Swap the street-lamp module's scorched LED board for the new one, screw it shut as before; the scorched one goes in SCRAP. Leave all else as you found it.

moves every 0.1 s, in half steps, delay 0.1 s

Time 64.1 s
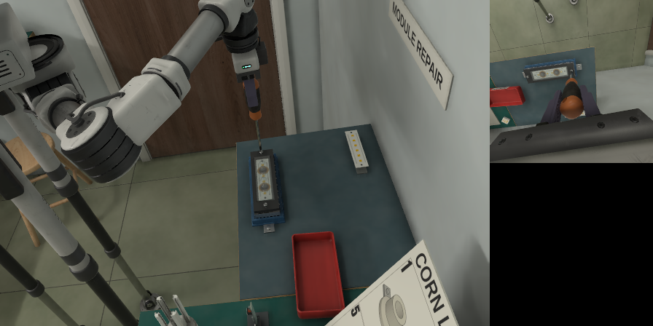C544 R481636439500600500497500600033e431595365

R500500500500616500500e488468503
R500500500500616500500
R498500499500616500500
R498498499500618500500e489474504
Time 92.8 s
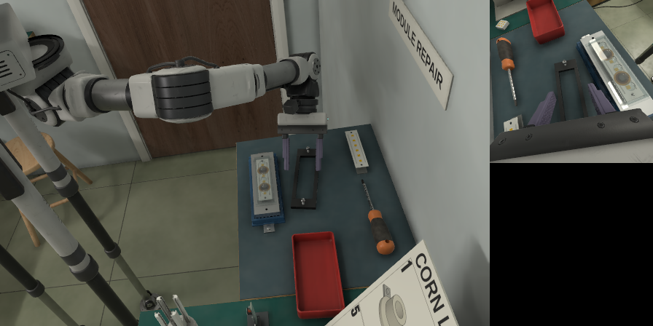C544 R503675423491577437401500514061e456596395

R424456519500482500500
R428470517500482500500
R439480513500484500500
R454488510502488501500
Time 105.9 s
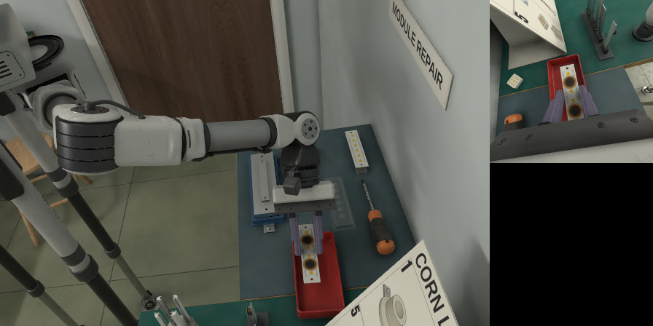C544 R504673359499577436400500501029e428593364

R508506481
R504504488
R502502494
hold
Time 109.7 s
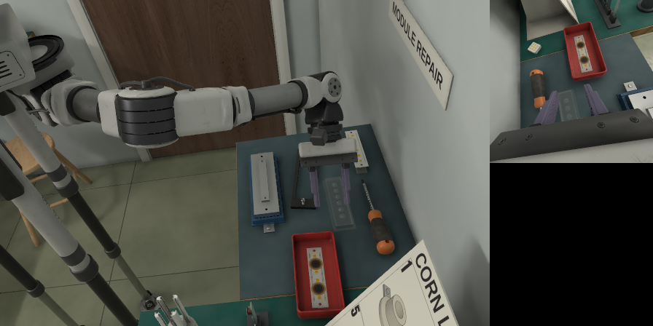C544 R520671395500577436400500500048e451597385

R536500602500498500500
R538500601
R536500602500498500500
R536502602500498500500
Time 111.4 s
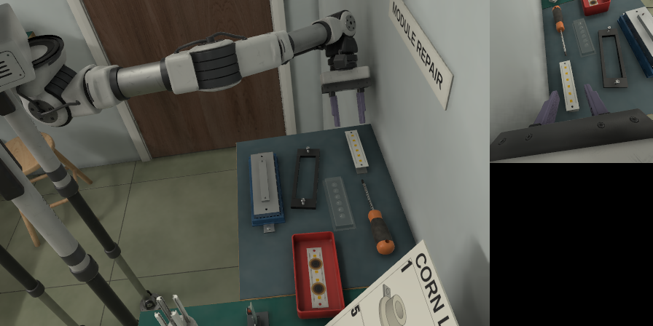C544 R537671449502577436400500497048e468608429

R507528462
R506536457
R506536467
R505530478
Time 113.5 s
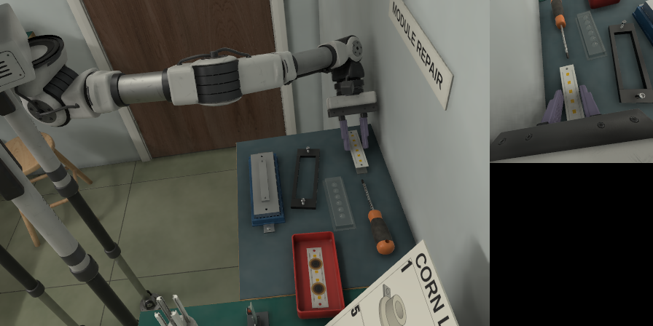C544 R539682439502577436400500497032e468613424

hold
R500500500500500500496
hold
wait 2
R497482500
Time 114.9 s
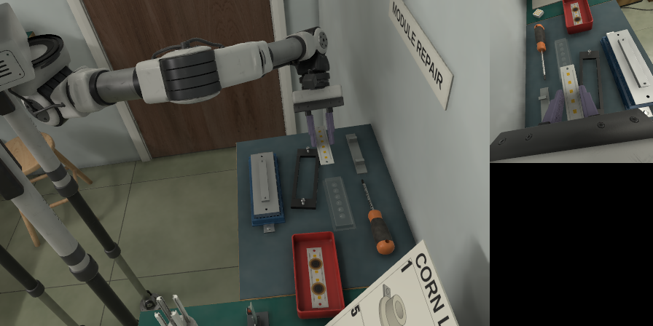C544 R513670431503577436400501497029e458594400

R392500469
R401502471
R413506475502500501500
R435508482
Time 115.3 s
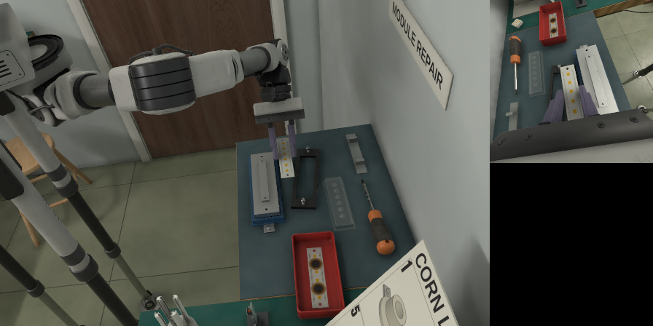C544 R491671424503576436400501497029e450588388

R456510488
R475510493
R484508495
hold
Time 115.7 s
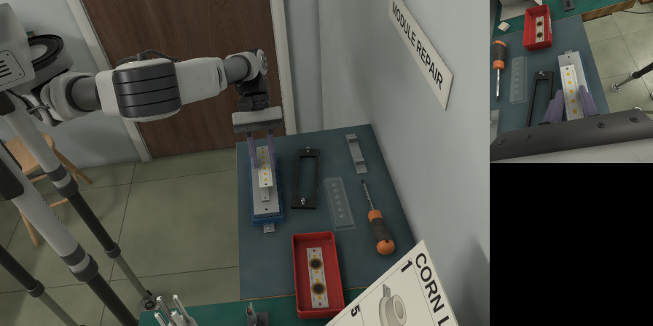C544 R483672422503577436400500496029e448588385

hold
hold
hold
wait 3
R500504484
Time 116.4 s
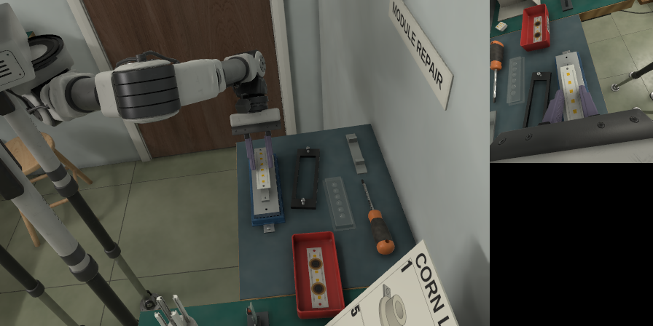C544 R482673421502577436400500497029e448588385

R501510470
R501512473
R501512486
R499512494
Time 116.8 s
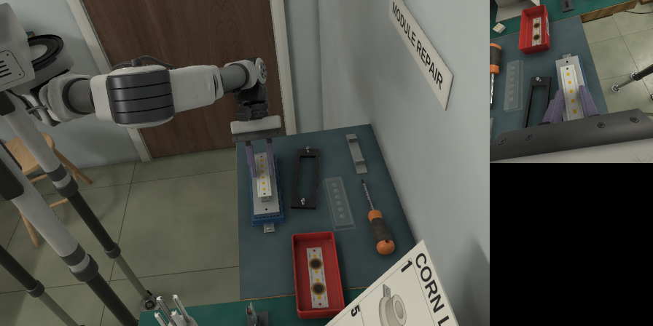C544 R483675417502577436400500497029e446588382

R501510498
R500508500
R500506500
R500506500
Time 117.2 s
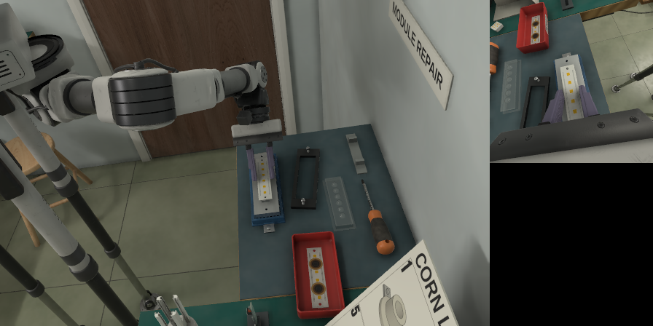C544 R483677416502577436400500497029e446589382

hold
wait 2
R500500500500500500519
hold
hold
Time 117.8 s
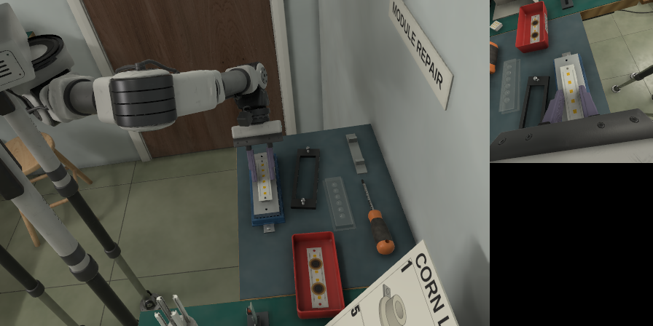C544 R483677416502577436400500497029e446590382

hold
hold
hold
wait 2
R500480500
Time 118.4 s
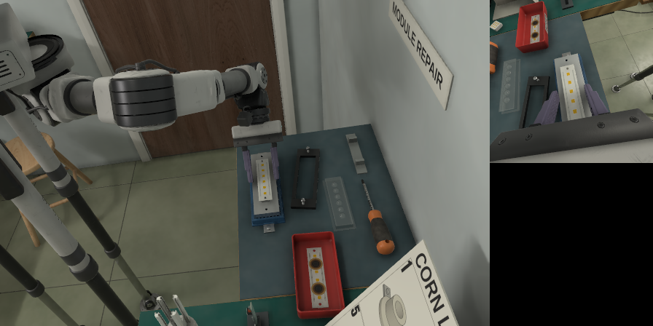C544 R483677416502577436400500497048e446590382

R506460499500500500507
R538460494
R571474490
R591492491
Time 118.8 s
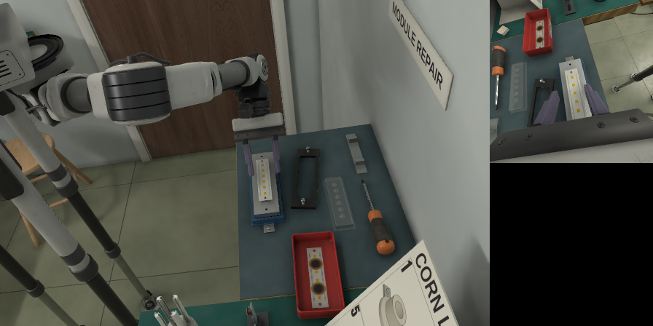C544 R488671416502577436400500497048e446586383

R595506489
R595510489
R593510489498498499500
R579510491
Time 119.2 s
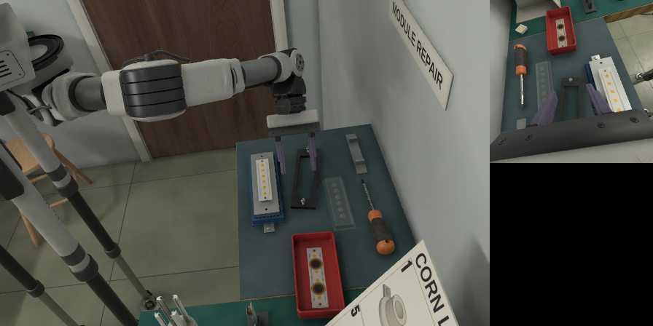C544 R508671414502577436400500497055e452592390

R562510493
R545508495
R531506496
R520506498
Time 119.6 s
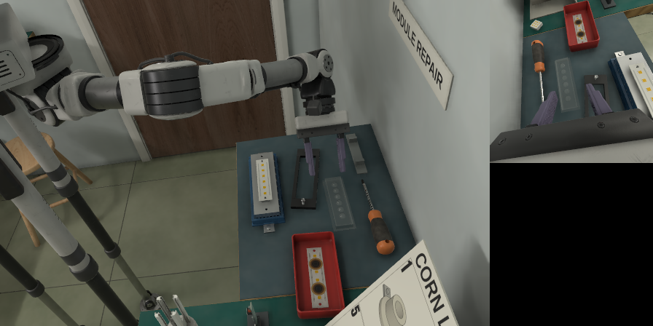C544 R519672412502577436400500496055e456595393

R514504498
hold
hold
hold
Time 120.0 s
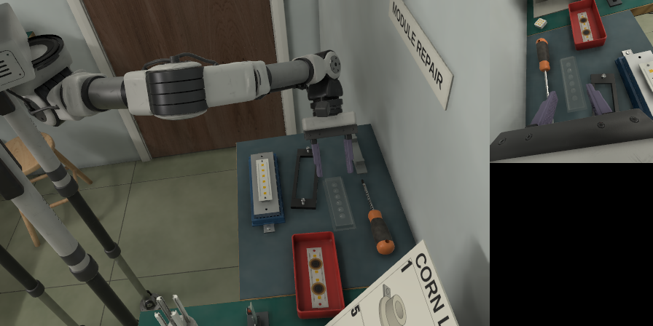C544 R523673412503577436400500496055e457596395

hold
hold
R500516480
R500532462
R500538454
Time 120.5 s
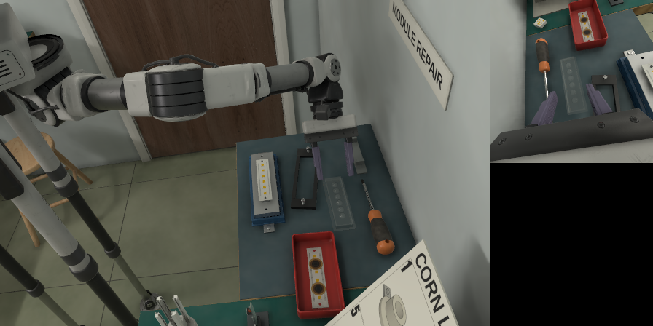C544 R523676408503577436400500496055e456598393

R501534460
R499528472
R501522483
R500516490
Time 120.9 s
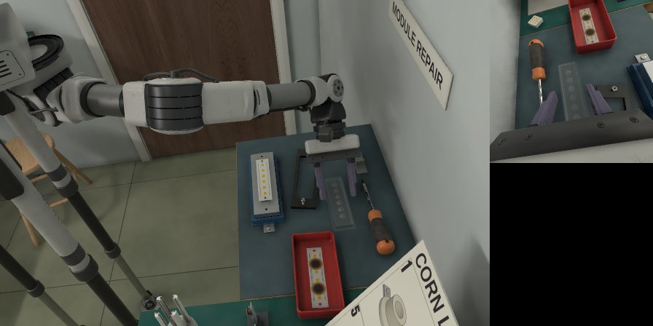C544 R523683402503577436400500496055e455601390

R499512494
hold
R500502500
R502500501500500500497
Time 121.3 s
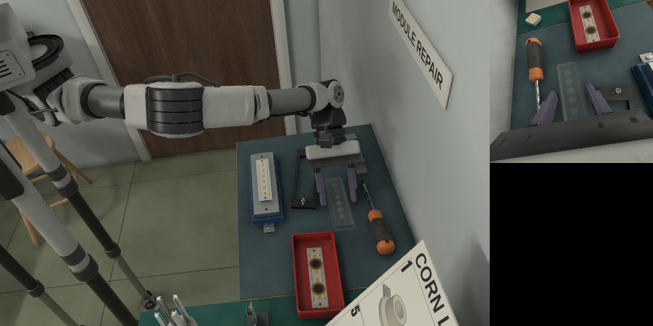C544 R523684401503577436400500496055e455602390

hold
hold
hold
hold
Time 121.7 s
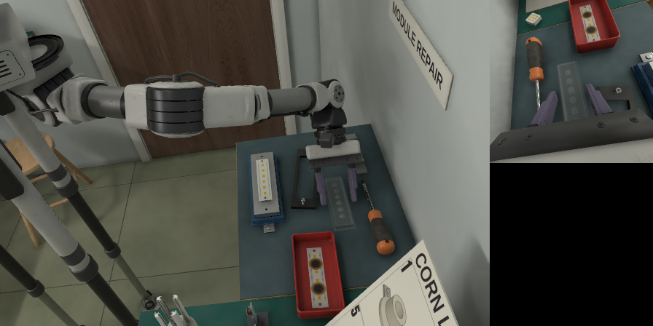C544 R523684401503577436400500496054e455602390

R500500500500500500497
hold
R500500500500500500497
hold
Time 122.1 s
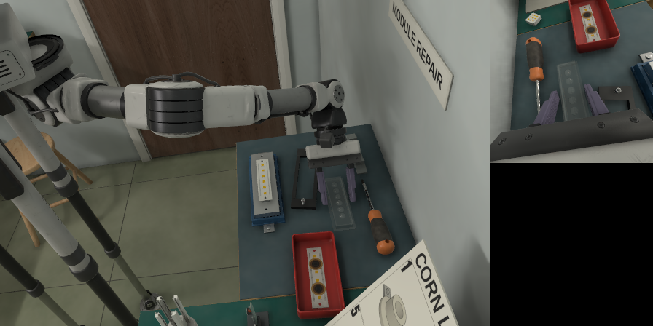C544 R523684401503577436400500496046e455602390

R500500500500500500497
hold
R500500500500500500497
hold
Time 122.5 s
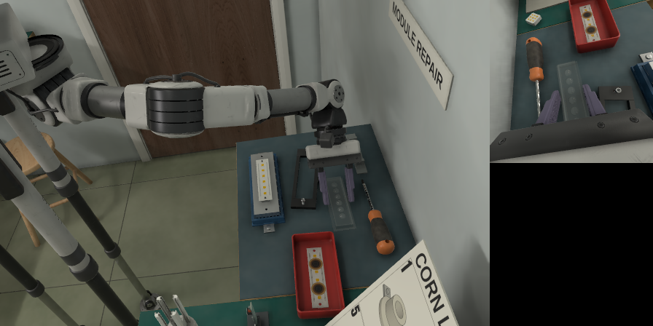C544 R523684401503577436400500496040e455602390

R500500500500500500497
hold
R500500500500500500497
hold
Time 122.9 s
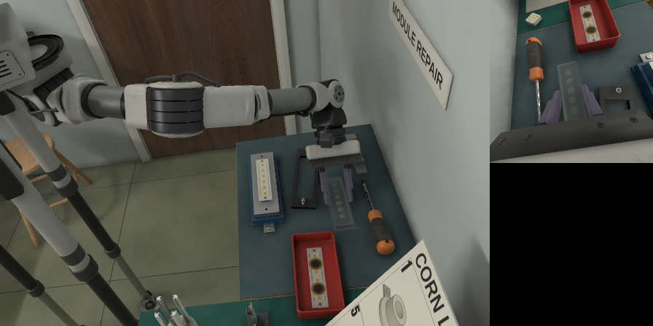C544 R523684401503577436400500496037e455602390

R500500500500500500497
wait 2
R500492500
R500484500500500500497
R500472500
R494462501
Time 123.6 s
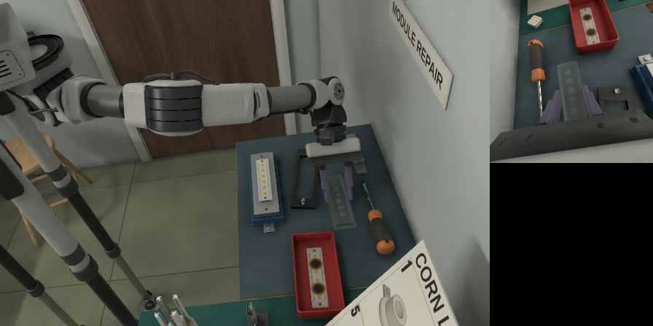C544 R523681401503577436400500496037e455600390

R474448510
R448440520
R422456531
R408480537e471470475
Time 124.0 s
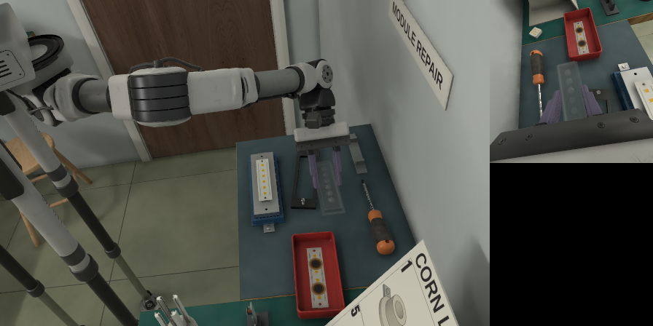C544 R515671404503576436400501496037e451593388

R399496540500502503500e476482476
R401500539
R410504536
R424508532500502500500
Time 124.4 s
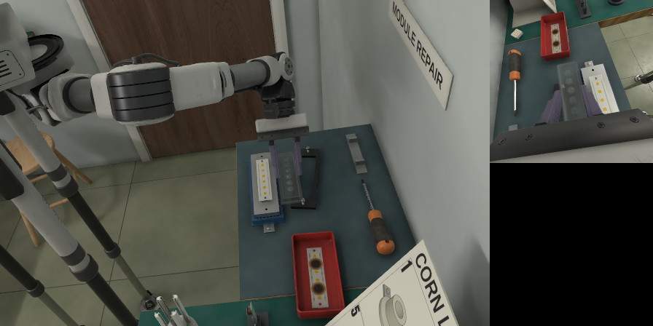C544 R495670412502576436400500496037e446587383

R444512522
R462512513
R475510509
R485508506
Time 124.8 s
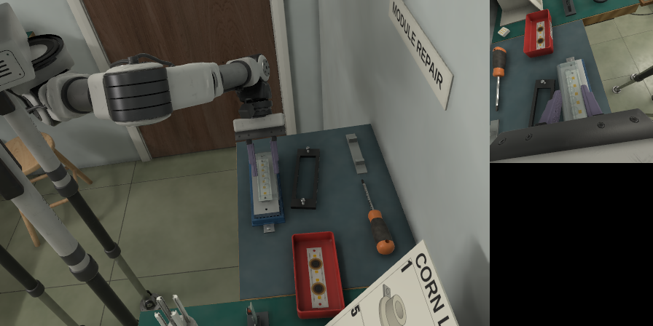C544 R483673416502576435400500497037e445587382

hold
hold
R500500500
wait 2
R500504500
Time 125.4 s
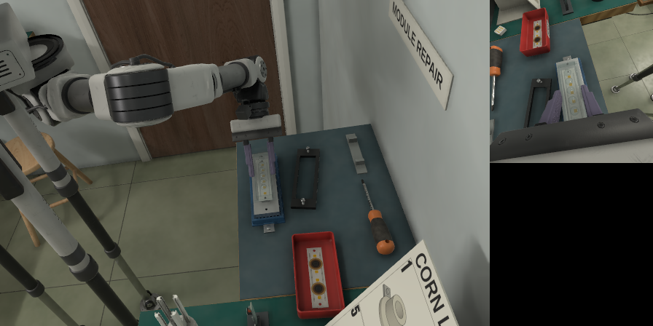C544 R483673417502576435400500497037e445587382

R500510500
R500512500
R502512501
R502510501
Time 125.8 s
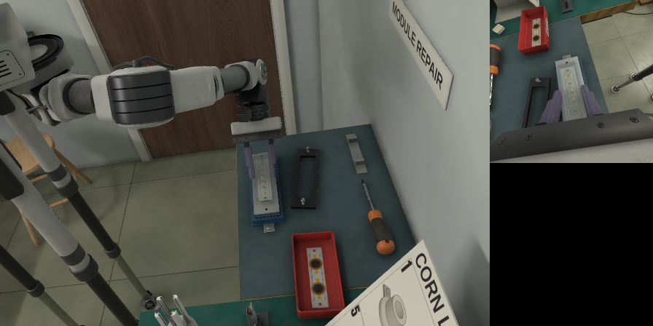C544 R483675417502576435400500497037e446589382

R500508500
R500508500
hold
R500502500
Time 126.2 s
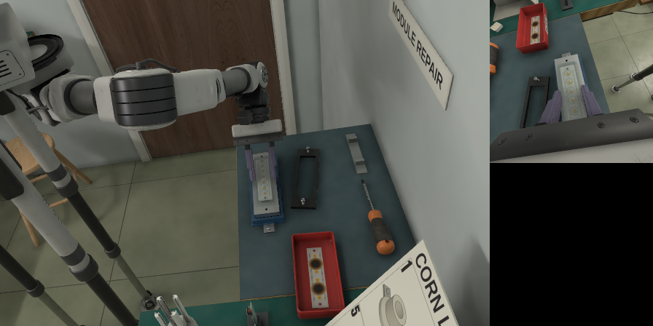C544 R483677417502576435400500497037e447590382

hold
hold
R500502500502500501518
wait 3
R500500500
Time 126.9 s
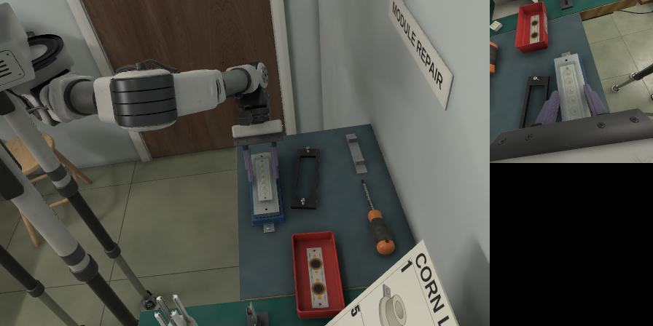C544 R483677417501577436400500497055e447590382

hold
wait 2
R500478500
R505460504500500500515
R531460522500506500500
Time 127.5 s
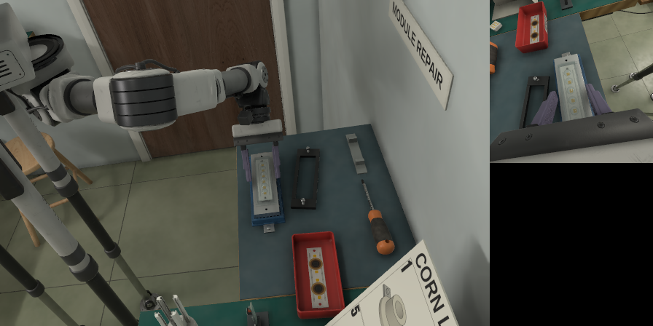C544 R483674417502577436400500497055e446587382

R561472543500512500500
R579490557500516500500
R581502559498518499500
R570506550498516499500
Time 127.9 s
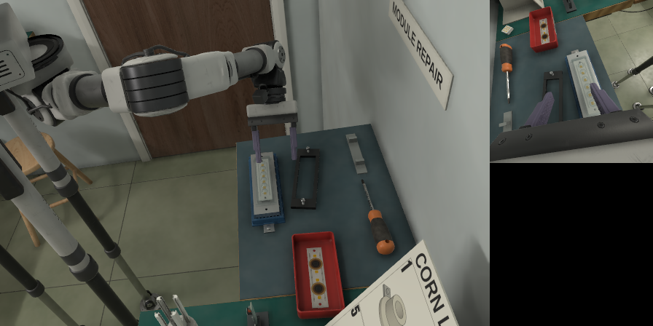C544 R496669426495577436400499506070e455591395

R557506540498512499500e535516563
R543504529500508500500e524500554
R531502522500506500500e515498540
R520502513
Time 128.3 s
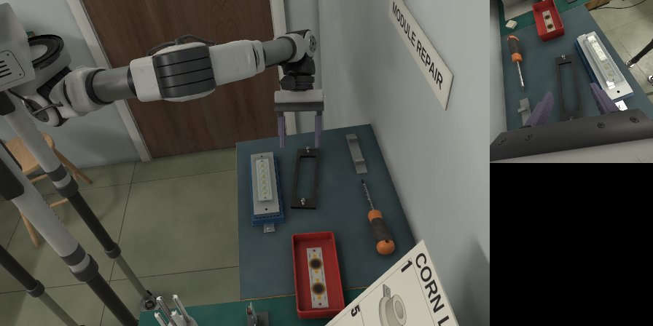C544 R507670435490577437401499515070e461593406

R511502509498502499500
R506500505
hold
hold
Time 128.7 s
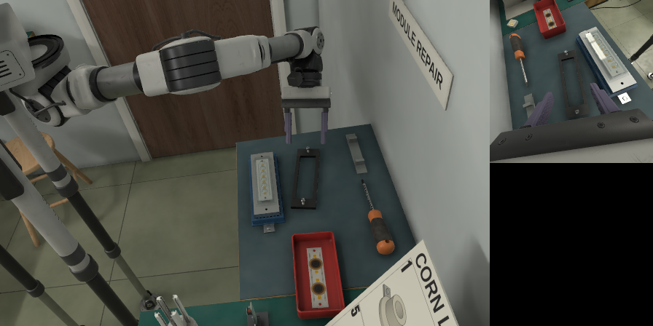C544 R509670436489576436401500517070e462594408

hold
hold
R496522479
R492542458
R491552447502500501500
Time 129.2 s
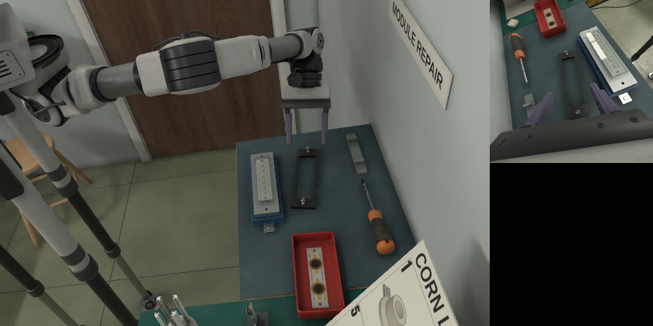C544 R509672435489576436401500517070e461594407

R490550451
R493540464
R496530479
R497522488
